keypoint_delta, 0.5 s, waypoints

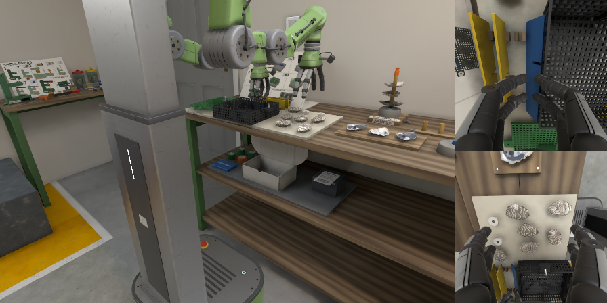R 310 231 1088, 0 100 0, -69 0 -72, 126, tips 18 -74 147, 18 74 147, -18 74 147, -18 -74 147. L 144 304 1356, 0 100 0, -69 0 -72, 9, tips 18 12 146, 18 -13 146, -18 -13 146, -18 11 146. Base. Camera 1180, -2 40 92, 100 6 0

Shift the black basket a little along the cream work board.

R500500500500499499499500500 L502504504497500497503500503t500501500i500500501m500499500r500504501 B499499500
